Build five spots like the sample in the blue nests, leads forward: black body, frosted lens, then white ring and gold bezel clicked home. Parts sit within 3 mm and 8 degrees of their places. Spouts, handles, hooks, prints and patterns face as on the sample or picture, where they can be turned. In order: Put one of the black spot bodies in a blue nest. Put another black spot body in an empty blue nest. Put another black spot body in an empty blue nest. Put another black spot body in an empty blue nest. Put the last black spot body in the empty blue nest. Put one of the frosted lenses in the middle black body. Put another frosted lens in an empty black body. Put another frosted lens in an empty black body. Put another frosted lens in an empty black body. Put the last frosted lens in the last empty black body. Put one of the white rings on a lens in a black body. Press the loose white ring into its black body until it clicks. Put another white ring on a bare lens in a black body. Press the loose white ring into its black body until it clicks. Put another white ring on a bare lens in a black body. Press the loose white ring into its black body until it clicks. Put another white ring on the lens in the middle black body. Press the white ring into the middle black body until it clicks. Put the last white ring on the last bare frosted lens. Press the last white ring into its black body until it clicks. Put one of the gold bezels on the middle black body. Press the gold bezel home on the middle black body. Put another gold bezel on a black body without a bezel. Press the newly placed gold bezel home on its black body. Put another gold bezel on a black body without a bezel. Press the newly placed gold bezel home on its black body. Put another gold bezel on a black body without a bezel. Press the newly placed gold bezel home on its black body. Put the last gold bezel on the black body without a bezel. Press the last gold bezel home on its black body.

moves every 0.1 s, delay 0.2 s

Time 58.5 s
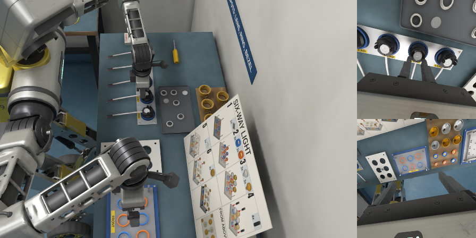C556 R492697321500600500512500401110e431659286 L487760454500600500511500401025e464686520

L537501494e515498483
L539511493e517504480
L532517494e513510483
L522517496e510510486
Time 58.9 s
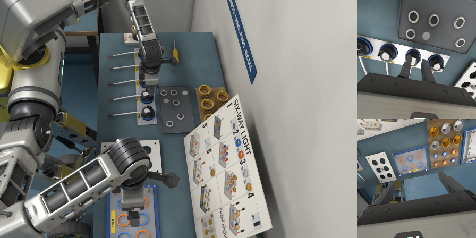C556 R492697321500600500512500401110e431659286 L498757452500600500511500401025e468685515

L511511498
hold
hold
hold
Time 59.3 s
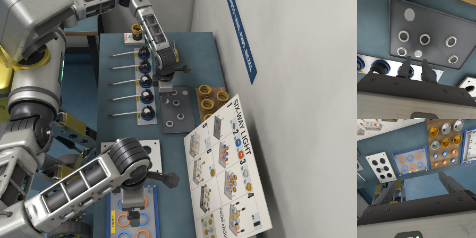C556 R492697321500600500512500401110e431659286 L508764451500600500511500401029e472688510

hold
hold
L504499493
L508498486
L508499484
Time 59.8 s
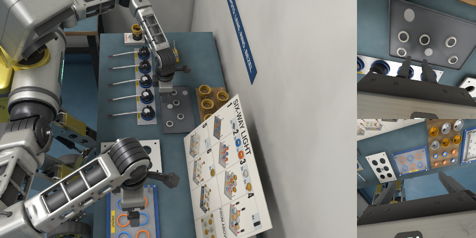C556 R492697321500600500512500401110e431659286 L508764451500600500511500401029e472688510

L507501487
L504502492
hold
hold
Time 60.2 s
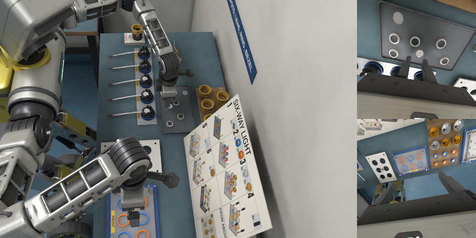C556 R492697321500600500512500401110e431659286 L512764444500600500511500401029e476689504

hold
L501507500
L501513500
L500512500
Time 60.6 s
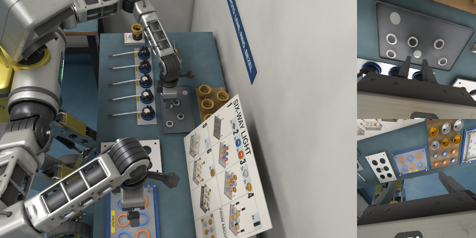C556 R492697321500600500512500401110e431659286 L512765444500600500511500401029e476690503

L500507500
hold
L500501500
L500500500500500500489
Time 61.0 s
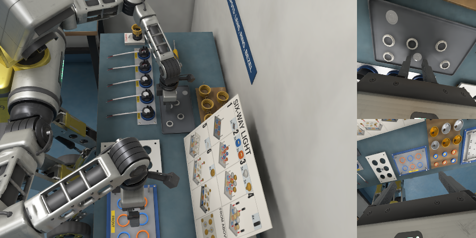C556 R492697321500600500512500401110e431659286 L512768444500600500511500401029e476692503

hold
hold
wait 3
L500494500
L499488502
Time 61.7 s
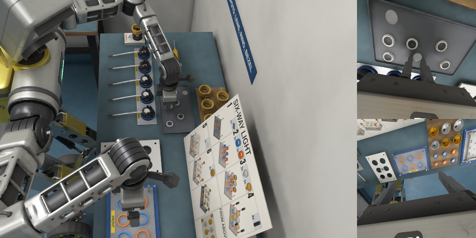C556 R492697321500600500512500401110e431659286 L512769444500600500511500401020e476692503

L494480512
L487475523
L481476533e478484533
L477482540e471486536
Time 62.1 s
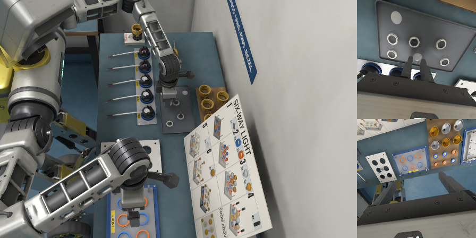C556 R492697321500600500512500401110e431659286 L510762447500600500511500401020e473687509

L475488543e466490537
L475491544
L475493544
L474496544
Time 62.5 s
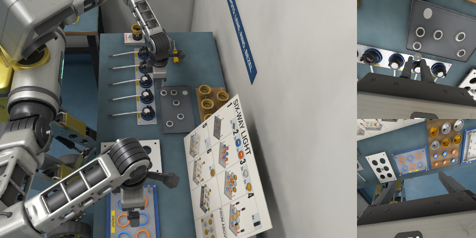C556 R492697321500600500512500401110e431659286 L499754465501600500511499401020e457683525

L475499544
L476503543
L479510537
L485516527
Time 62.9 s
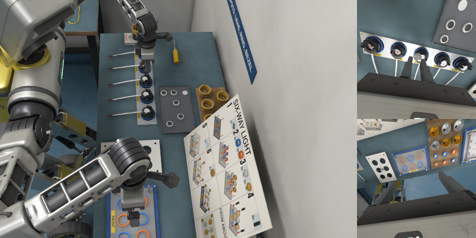C556 R492697321500600500512500401110e431659286 L488753484501600499511499401020e436684536

L494518514
L500517505
L502513501
L502509500
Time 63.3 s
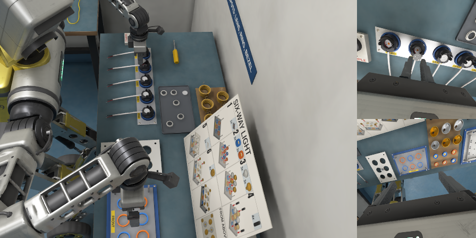C556 R492697321500600500512500401110e431659286 L482760494500600500511500401020e429686539

L501505500
hold
hold
L500500499
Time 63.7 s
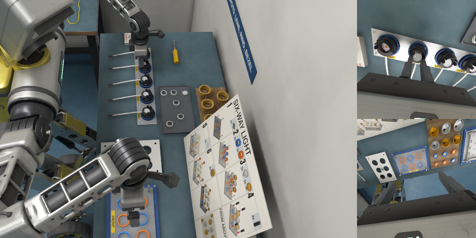C556 R492697321500600500512500401110e431659286 L483763494500600500511500401020e430687538

hold
hold
hold
L500500500500500500504
hold
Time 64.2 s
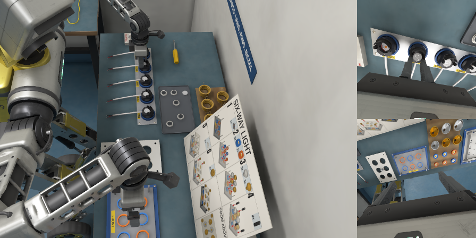C556 R492697321500600500512500401110e431659286 L483763494500600500511500401020e430687538

hold
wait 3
L499490500
L500481498
Re499500500 L511480490e513491496
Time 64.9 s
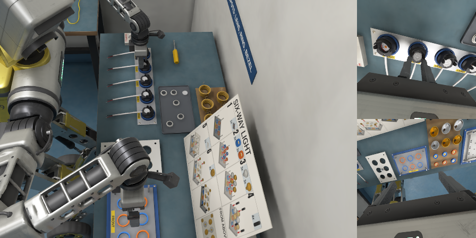C556 R492697321500600500512500401110e431659286 L483763494500600500511500401024e430687538

L524485482500500500505
L533491476
L536497473
L537502471
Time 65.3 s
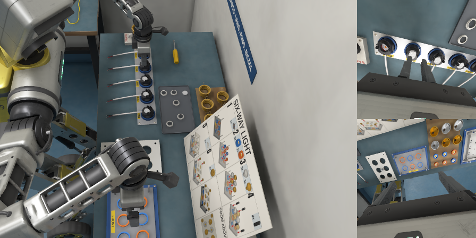C556 R492697321500600500512500401110e431659286 L488755490500600500511500401026e436684537

L538503471
L538505472
L537507472e536503469
L537509472e533504468
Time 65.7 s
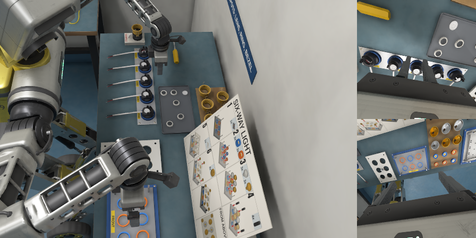C556 R492697321500600500512500401110e431659286 L507756476500600500511500401029e459685524

L535512474e530505466
L528515479e522508471
L520515485e515510478
L510510493
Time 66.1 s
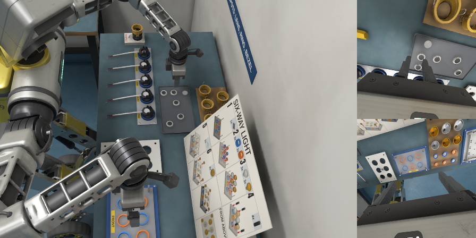C556 R492697321500600500512500401110e431659286 L523760464500600500511500401029e472687510

hold
hold
hold
L500500500
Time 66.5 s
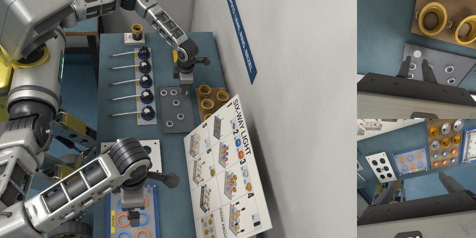C556 R492697321500600500512500401110e431658286 L527764462500600500511500401029e474689507

hold
L500504500
L501510499
L501513499
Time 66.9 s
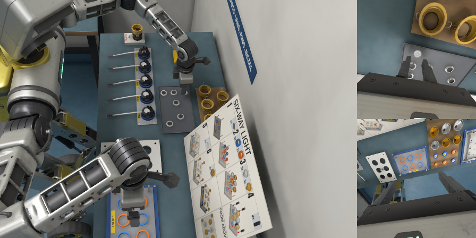C556 R492697321500600500512500401110e431658286 L527764462500600500511500401029e474689507

L500510500
L500505501
hold
hold
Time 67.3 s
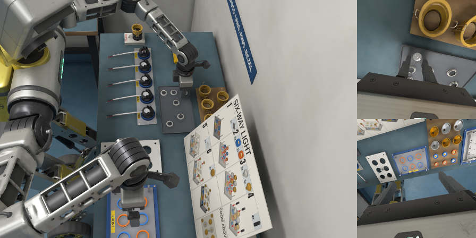C556 R492697321500600500512500401110e431658286 L527768462500600500511500401029e474691506

L500500500500500500489
hold
hold
hold
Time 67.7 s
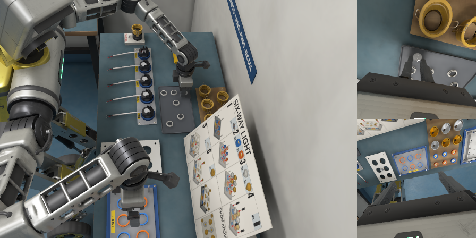C556 R492697321500600500512500401110e431658286 L527769462500600500511500401020e474691506

L500494500
L498488501
L490482511
L481480523
L474483531
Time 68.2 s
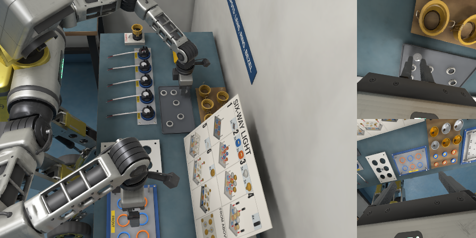C556 R492697321500600500512500401110e431658286 L526765462500600500511500401020e474690507

L470487535
Re500500501 L468490537e466491534
L467492538e464492530
L467494537
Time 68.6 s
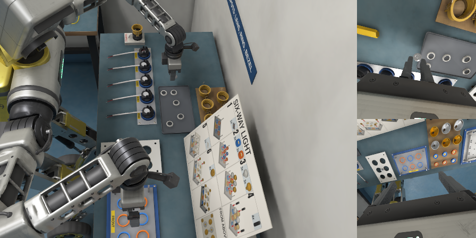C556 R492697321500600500512500401110e431658286 L512757478501600500511500401020e459685524

L467495537
L467496538
L468497538
L468499538
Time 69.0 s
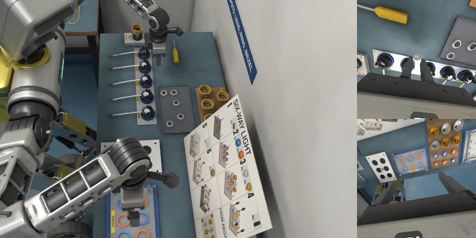C556 R492697321500600500512500401110e431658286 L499755492501600500511500401020e445684533

L468501537
L472506532
L479511524
L490514514
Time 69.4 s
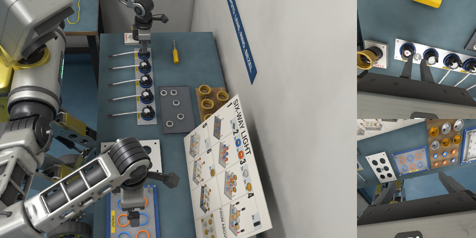C556 R492697321500600500512500401110e431659286 L483756510501600500511500401020e419686540

L499515505
L502513500
L502510500
L501505500
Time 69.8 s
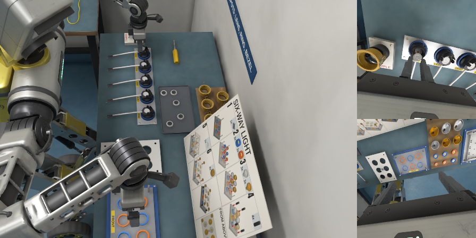C556 R492697321500600500512500401110e431659286 L481761513500600500511500401020e416686540

hold
hold
hold
L500500500500500500505
hold
